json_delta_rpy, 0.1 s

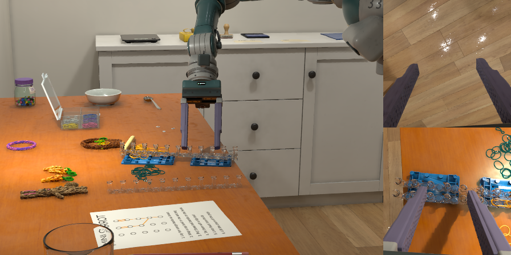R 428 -262 36, 51 35 -79, 54 -84 -2, 56. L 392 299 40, 4 -4 -100, -92 -38 -2, 80. Camera 1454 477 396, -78 -58 -25, -60 80 0

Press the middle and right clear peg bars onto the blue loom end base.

{"right": {"position": {"x": 1.3, "y": -2.8, "z": -0.2}, "grip": 0.58}}
